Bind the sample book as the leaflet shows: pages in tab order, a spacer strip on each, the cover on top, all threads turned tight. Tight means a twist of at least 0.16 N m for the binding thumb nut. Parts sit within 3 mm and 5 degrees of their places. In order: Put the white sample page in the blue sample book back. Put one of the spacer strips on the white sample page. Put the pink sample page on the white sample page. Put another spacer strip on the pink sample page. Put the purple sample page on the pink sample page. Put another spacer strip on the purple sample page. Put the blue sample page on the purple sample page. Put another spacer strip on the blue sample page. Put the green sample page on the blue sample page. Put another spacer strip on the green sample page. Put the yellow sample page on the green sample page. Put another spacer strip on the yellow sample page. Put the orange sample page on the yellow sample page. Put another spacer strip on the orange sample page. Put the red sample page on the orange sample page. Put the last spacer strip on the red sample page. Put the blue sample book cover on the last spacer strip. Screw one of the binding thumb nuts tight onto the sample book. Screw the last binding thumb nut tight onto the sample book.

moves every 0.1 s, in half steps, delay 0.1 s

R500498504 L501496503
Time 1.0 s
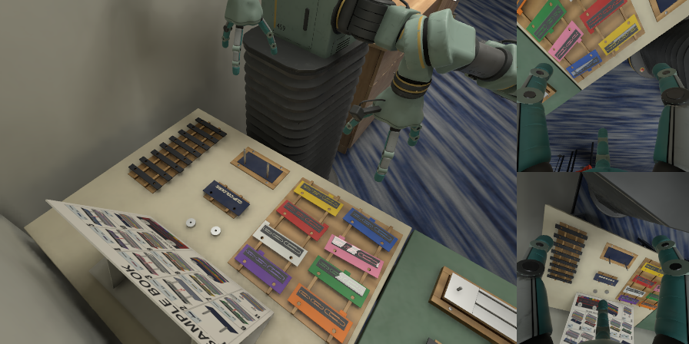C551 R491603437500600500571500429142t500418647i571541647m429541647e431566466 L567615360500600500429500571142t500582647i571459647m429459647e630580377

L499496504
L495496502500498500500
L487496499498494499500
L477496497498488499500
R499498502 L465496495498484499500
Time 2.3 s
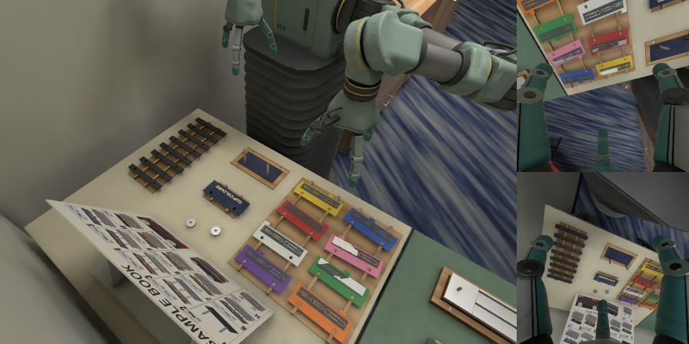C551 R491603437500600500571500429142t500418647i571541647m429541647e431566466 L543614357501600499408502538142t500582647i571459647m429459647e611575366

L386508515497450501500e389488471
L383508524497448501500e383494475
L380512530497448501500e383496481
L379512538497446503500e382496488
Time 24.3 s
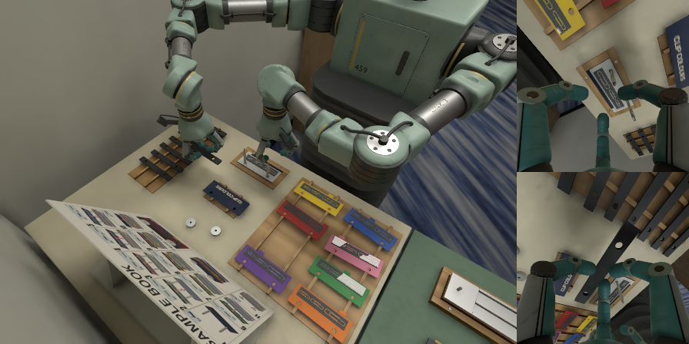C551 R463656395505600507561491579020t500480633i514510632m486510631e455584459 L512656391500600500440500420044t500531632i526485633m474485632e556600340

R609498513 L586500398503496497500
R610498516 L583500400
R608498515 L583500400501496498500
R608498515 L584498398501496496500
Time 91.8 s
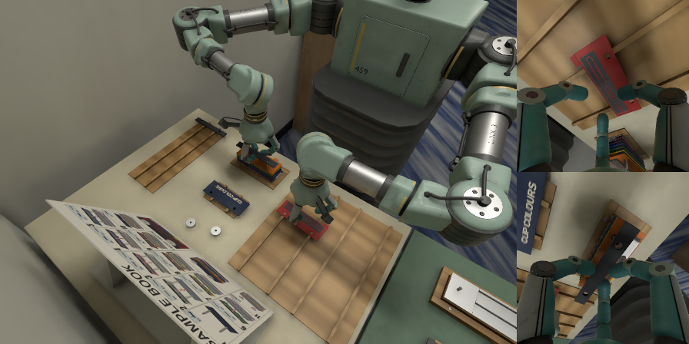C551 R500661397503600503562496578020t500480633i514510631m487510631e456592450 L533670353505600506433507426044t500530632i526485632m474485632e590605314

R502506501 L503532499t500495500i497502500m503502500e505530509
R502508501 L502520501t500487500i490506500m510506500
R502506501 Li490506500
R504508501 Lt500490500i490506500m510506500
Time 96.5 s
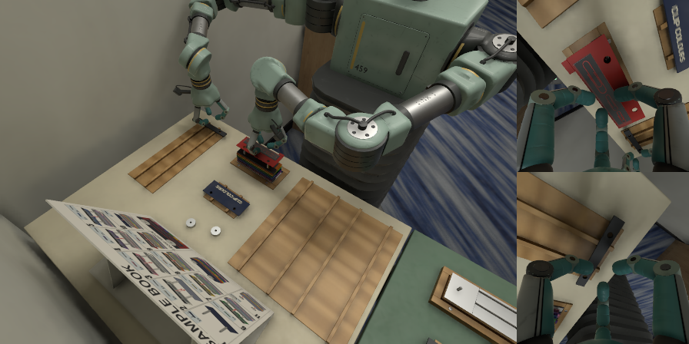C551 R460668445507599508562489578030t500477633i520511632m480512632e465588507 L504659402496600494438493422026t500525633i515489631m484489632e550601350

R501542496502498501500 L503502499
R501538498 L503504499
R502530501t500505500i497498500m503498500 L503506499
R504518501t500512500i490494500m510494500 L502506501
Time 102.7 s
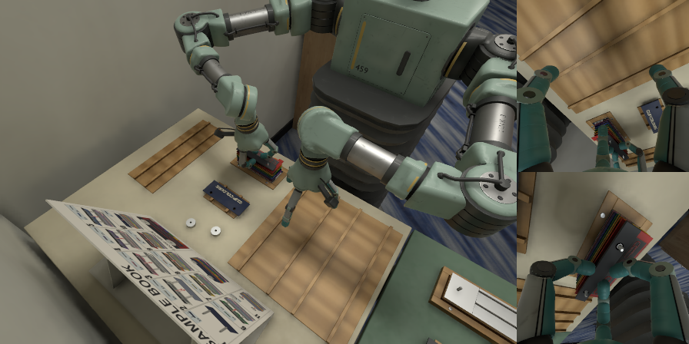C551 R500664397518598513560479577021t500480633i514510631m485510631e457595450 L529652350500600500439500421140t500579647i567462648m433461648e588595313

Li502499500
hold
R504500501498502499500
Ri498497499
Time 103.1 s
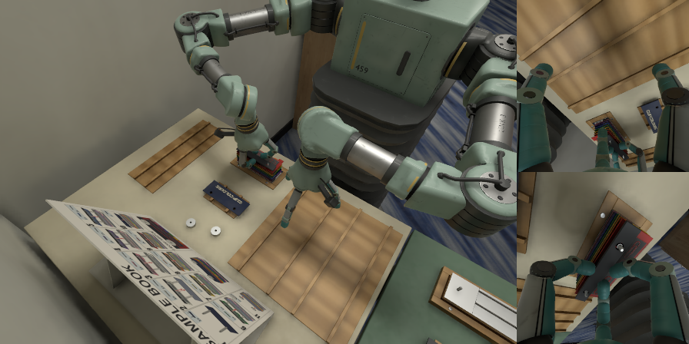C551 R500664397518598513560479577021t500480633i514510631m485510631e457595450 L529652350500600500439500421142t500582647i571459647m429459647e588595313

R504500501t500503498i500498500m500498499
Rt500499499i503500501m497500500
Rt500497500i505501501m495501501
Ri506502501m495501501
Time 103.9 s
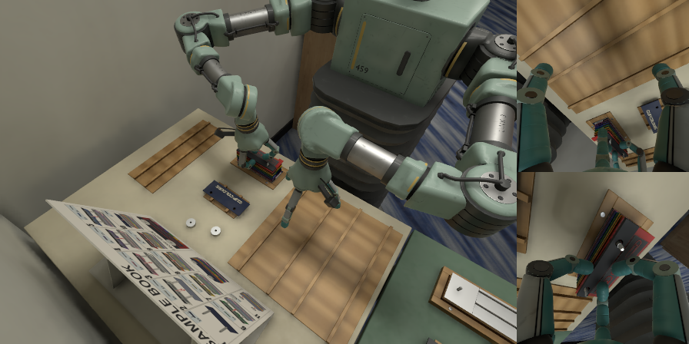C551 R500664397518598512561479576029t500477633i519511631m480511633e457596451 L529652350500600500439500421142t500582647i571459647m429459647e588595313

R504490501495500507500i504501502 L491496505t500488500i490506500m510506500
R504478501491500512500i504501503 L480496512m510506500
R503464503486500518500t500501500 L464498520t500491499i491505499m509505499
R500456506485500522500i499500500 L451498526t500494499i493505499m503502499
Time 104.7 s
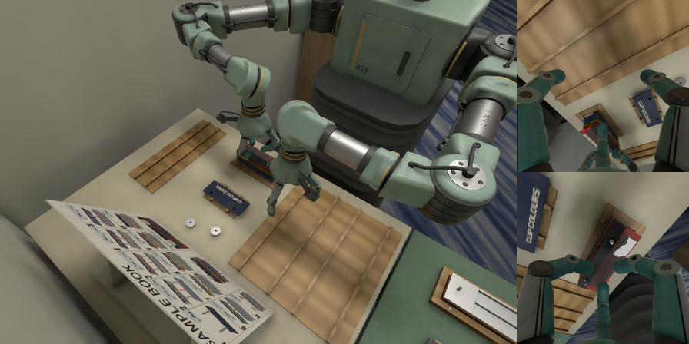C551 R498657399503600502563497578031t500477633i521512633m480512632e456590455 L517652356500600500439500421116t500566647i557467647m442467647e577594319

R410484576499498504500 L424504539m501500500
R406488579 L424506539t500494500i495503500m504502500
R406490579 L427510538t500497500i501500500m499499500
R409490578 L428514536t500497500i497502500m503502500
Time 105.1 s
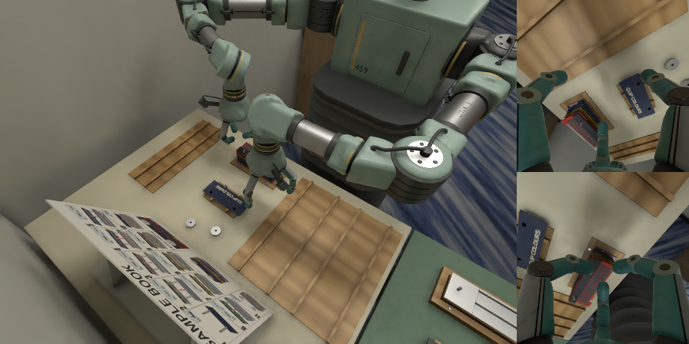C551 R482654411500600500562500578030t500477633i520511633m480512632e456586475 L503654362501600500438501421111t500566647i554469647m446469647e565594329

R412488575 L430520535t500500499i503498500m498499500
R418490571 L435524532
R434492558 L448528529
R454492540500498500500 L461532521
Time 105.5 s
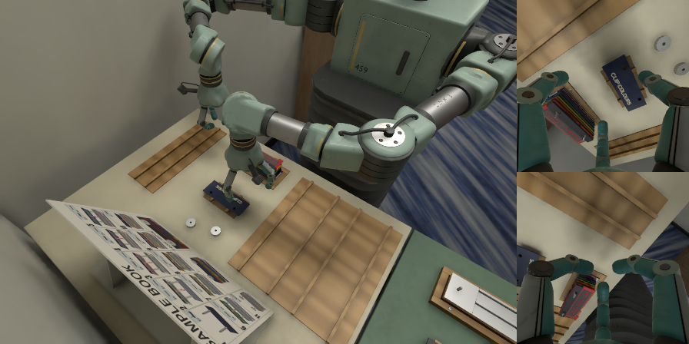C551 R466653424500600500562500578030t500477633i520511633m480512632e460585494 L490657368501600500438501421108t500563646i554469647m447469647e555595341

R477494521 L478530513
L490524504499502502500
hold
L502504501
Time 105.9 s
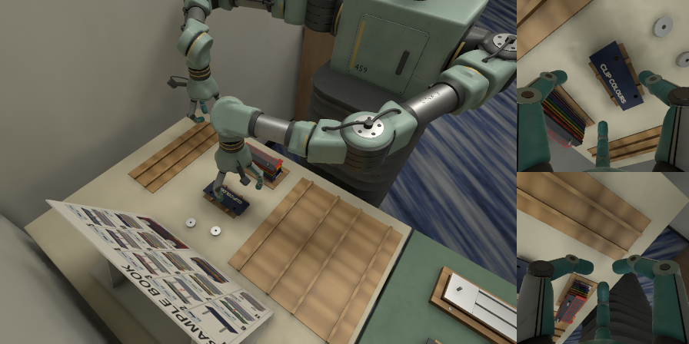C551 R460652429501600499561500579030t500477633i520511633m480512632e462584499 L484663371501600500438500422110t500563646i555468647m446469647e551598348

hold
hold
hold
L490506509
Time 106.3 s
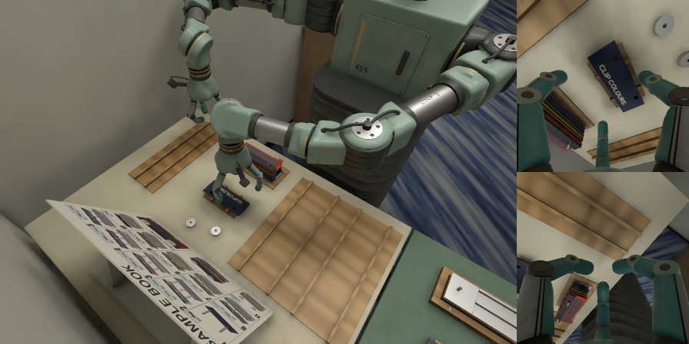C551 R460652429500600500561500579030t500477633i520511633m480512632e462584499 L484664371500600500438500422110t500563646i555468647m446469647e551599348

L478518517502498501500
L471532525
L476540523
L485542516
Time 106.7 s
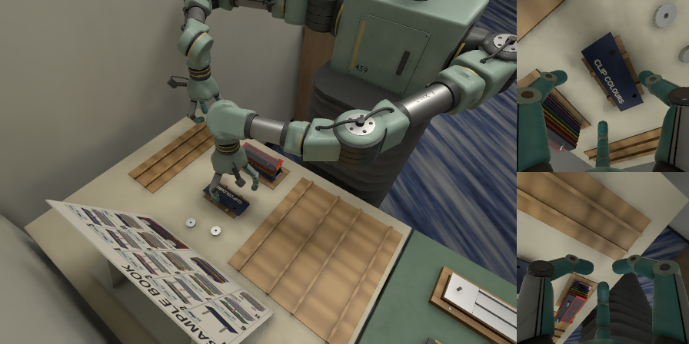C551 R460652429500600500561500579030t500477633i520511633m480512632e462584499 L481667374500600501438501421110t500563646i555468647m446469647e548600353

R502496501 L495538507
L501524503
hold
L504500500
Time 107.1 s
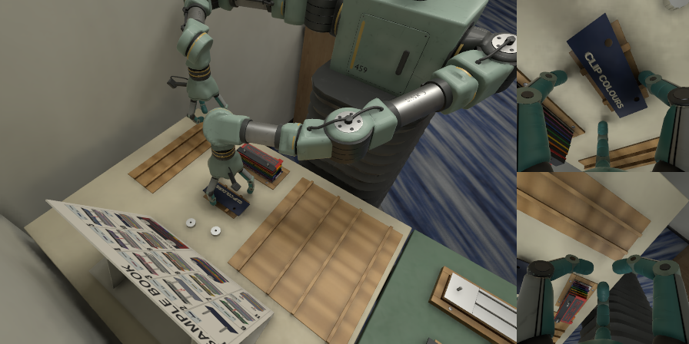C551 R460652429500600500561500579030t500477633i520511633m480512632e462584499 L478674376500600501438501421110t500563646i555468647m446469647e547604359

Lt500494501i497502500m503501500
Lt500487501i491505500m509505500
Lt500488500i490505499
Li490506500m509506500
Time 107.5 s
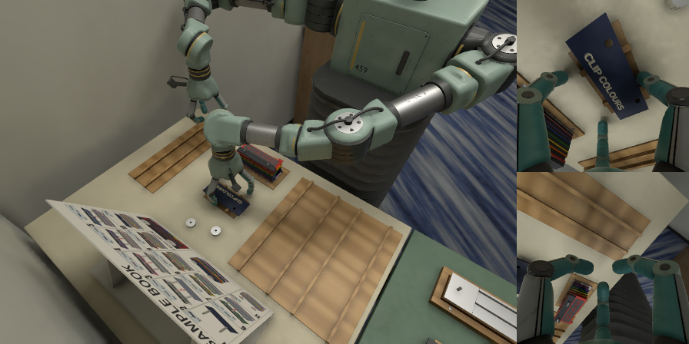C551 R460652429500600500561500579030t500477633i520511633m480512632e462584499 L478674376500600501438500421102t500558647i552470647m449470647e547605359

Lt500497500i490506500m509506500
Lt500497500i490506500m510506500
Lt500496500i490506500m510506500
Lt500490500i491505500m510505500
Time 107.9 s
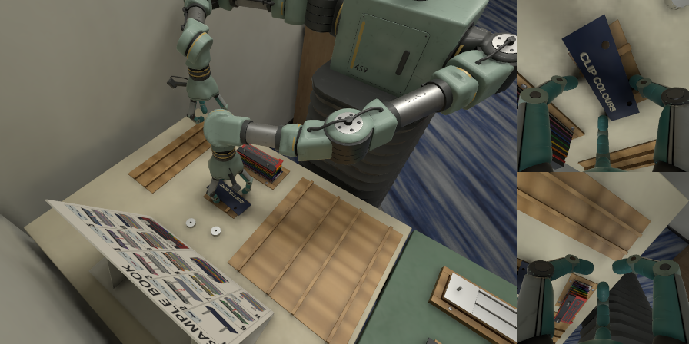C551 R460652429500600500561500579030t500477633i520511633m480512632e462584499 L479674376500600501438501421078t500550647i540477647m460477647e547605359

Lt500488500i496503500m505503500
Lt500492500i499501500m501501499
Lt500499499i496503499m505504498
Lt500497498i492506497m509507497
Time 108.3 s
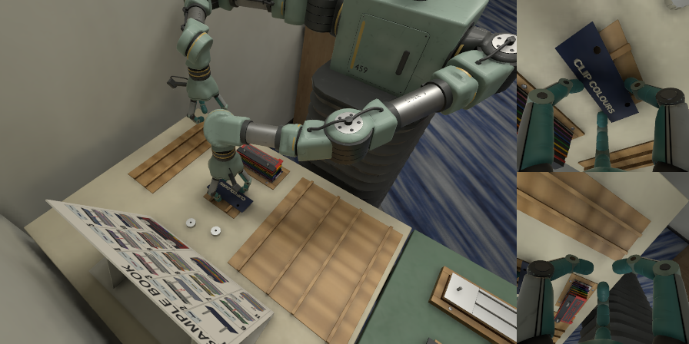C551 R460652429500600500561500579030t500477633i520511633m480512632e462584499 L478674376500600501438500421064t500542647i533480647m467479647e547605358

Li492506498
Lt500492499
Li496505499m502503500
Lm501503500
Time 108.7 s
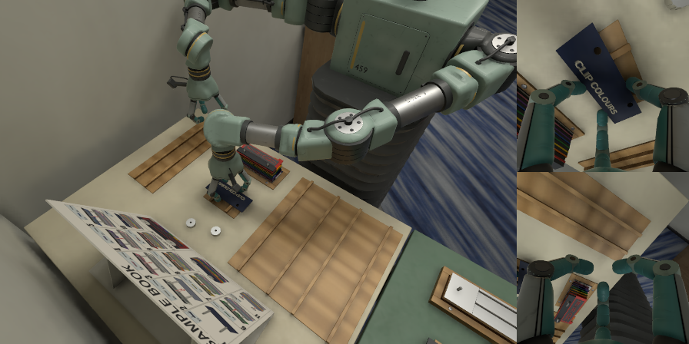C551 R460652429500600500561500579030t500477633i520511633m480512632e462584499 L478674376500600501438501421058t500545646i529482646m473483645e547605359

Lt500493499i497506499m501504500
hold
hold
Li497507499
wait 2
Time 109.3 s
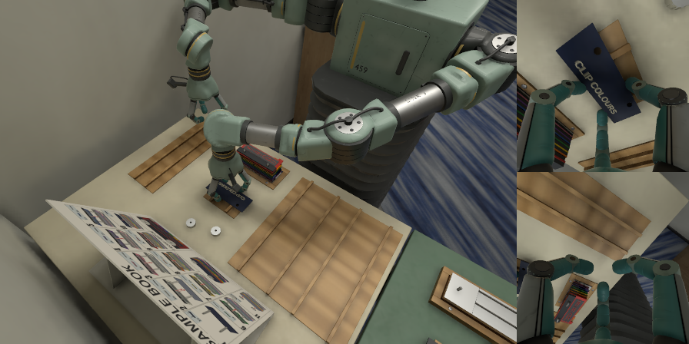C551 R460652429500600500561500579030t500477633i520511633m480512632e462584499 L478674376500600501438501421058t500544647i529482646m472483646e547605359

Li498507499m500505500
hold
hold
L504478501
L506456502e497484497
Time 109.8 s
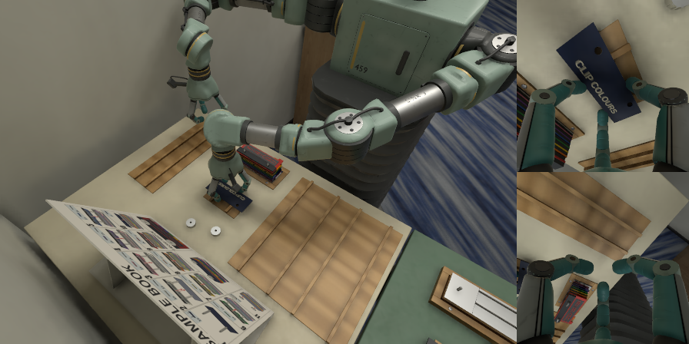C551 R460652429500600500561500579030t500477633i520511633m480512632e462584499 L478674376500600501438501421059t500545647i529483646m471483646e547605359

L510426508
L519408516
L535406537
L552422559
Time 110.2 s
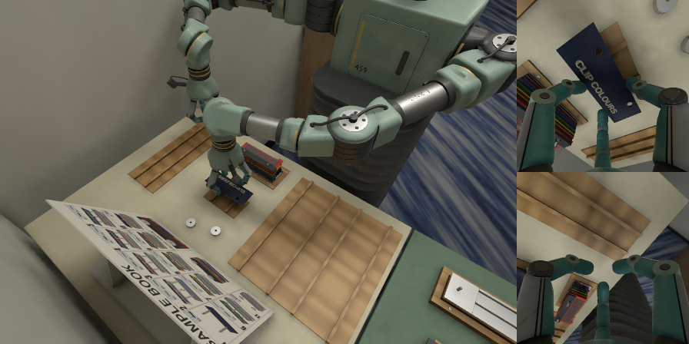C551 R460652429501600500561500579030t500477633i520511633m480512632e462584499 L479664377500600501438500421059t500545647i529483646m471483646e547600355

L567450580
L578474591
L581492595
L578504591e498526510
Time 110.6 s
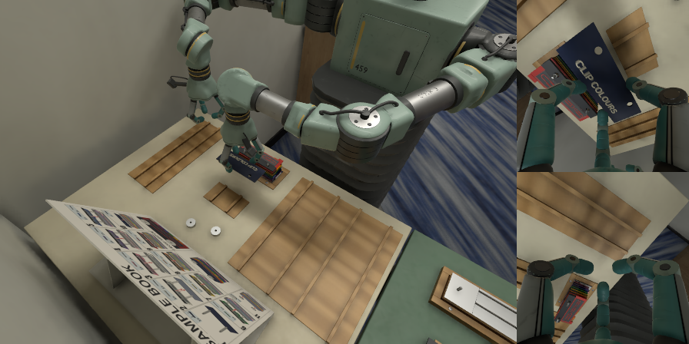C551 R460652429500600500561500579030t500477633i520511633m480512632e462584499 L489654389499600500438500421059t500545647i529483646m471483646e549595350

L560514571
L542520547
L521516523
hold
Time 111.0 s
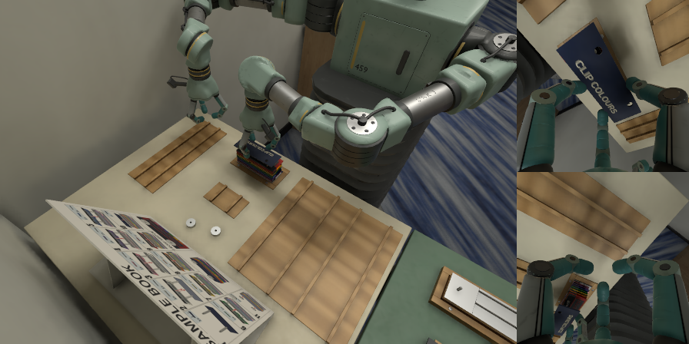C551 R460652429500600500561500579030t500477633i520511633m480512632e462584499 L500656402500600500438500421059t500545647i529483646m471483646e549599351

hold
hold
L504498500
L504500500500502500500
L504502500
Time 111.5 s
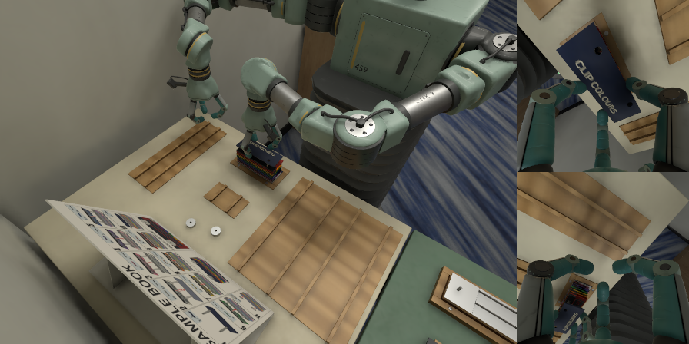C551 R460652429500600500561500579030t500477633i520511633m480512632e462584499 L501657403500600501438500421059t500545647i529483646m471483646e549600352

L503504499
L503504499
L503504499
L504506501
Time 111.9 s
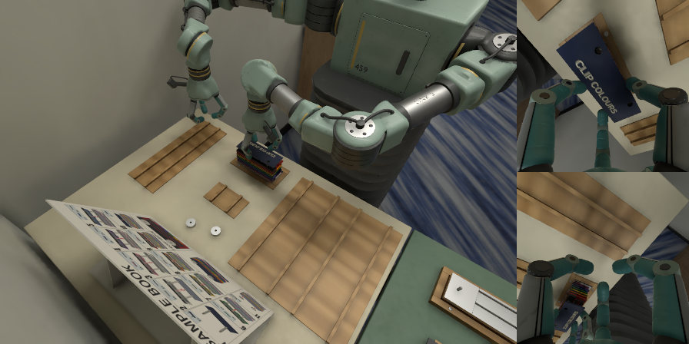C551 R460652429500600500561500579030t500477633i520511633m480512632e462584499 L501659403500600501438501422059t500545647i529483646m471483646e549601352

L504506501
L504506501
L502506501
L502506501
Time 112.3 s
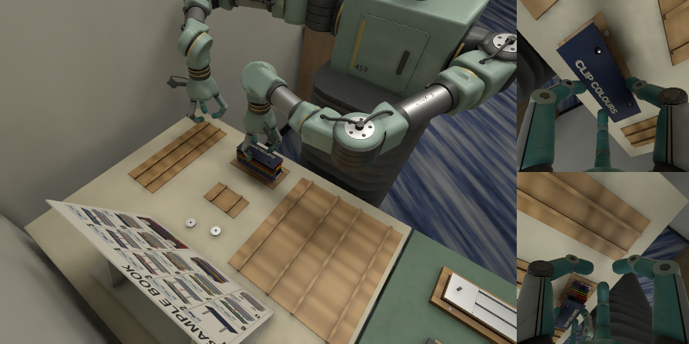C551 R460652429500600500561500579030t500477633i520511633m480512632e462584499 L501660403500600501438501422059t500545647i529483646m471483646e549602352

L503506499
hold
L504500500
hold
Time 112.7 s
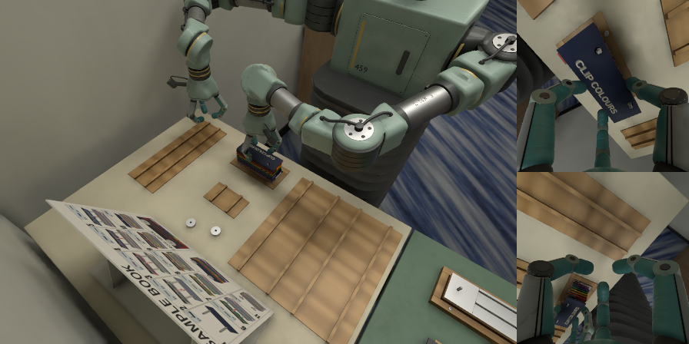C551 R460652429500600500561500579030t500477633i520511633m480512632e462584499 L501661403500600501438501422059t500545647i529483646m471483646e549603352

hold
L502498501
Lt500494499i498505499m500503499
Lt500498500i499502500m500501500
Lt500501500i501500500m499500500
Lt500502500i502499500m498499500
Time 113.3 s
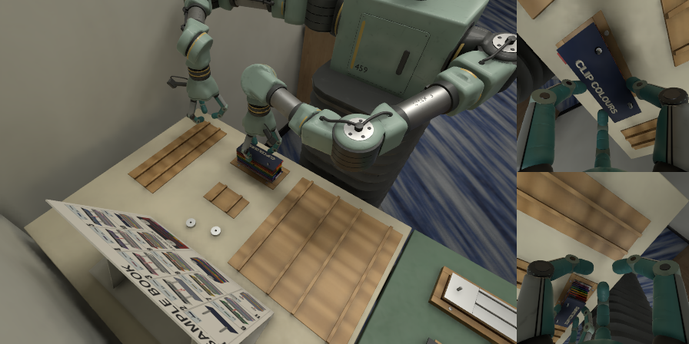C551 R460652429500600500561500579030t500477633i520511633m480512632e462584499 L501661403500600501438501422060t500546647i530482646m471483646e549603352

Lt500503500i503498500m497498500
Lt500504500i504498500m495498500
Lt500511500i515492500m484491500
Lt500518500i521489500m478488500
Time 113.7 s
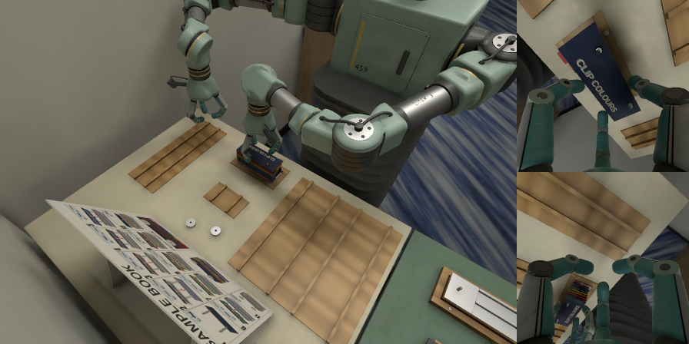C551 R460652429500600500561500579030t500477633i520511633m480512632e462584499 L501661403500600501438501422068t500550647i533480646m468481646e549603352

Li520489500m480488500
Lt500507500
Lt500499500
Lt500498500
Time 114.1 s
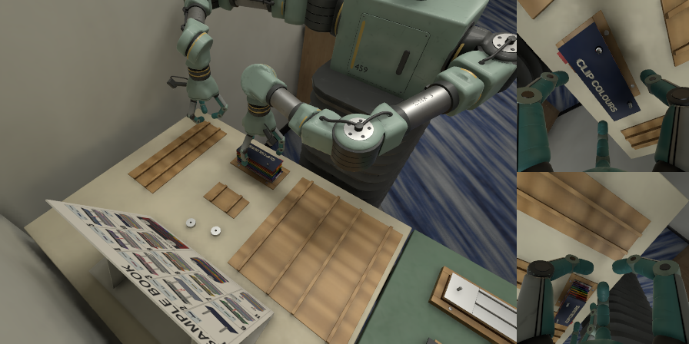C551 R460652429500600500561500579030t500477633i520511633m480512632e462584499 L501661403500600501438501422110t500565647i554469647m446469647e549603352

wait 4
R503498497t500496500i503502499m496502500 L504494501
R502500479500504500500 L504478500
R501502455500508500500 L509460495
R498504424500512500500 L525450480
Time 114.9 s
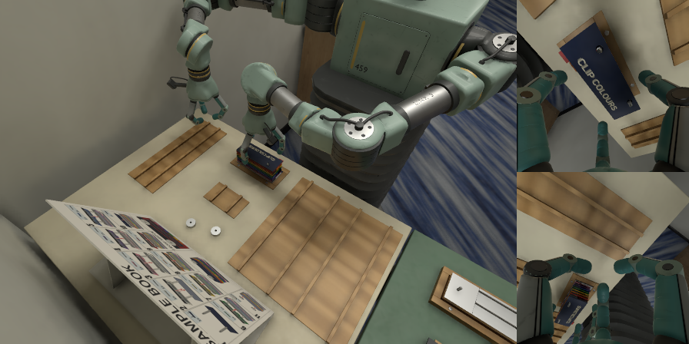C551 R460653428501600500562500578036t500474633i522513632m477513632e461584498 L501660403500600500438500422110t500563647i555469647m446468647e549602352

R497506400502514501500e468500397 L546452460
R495510382499516502500e472502381 L570464437
R496510376499518502500 L587480423
R494510375499520502500 L598490416
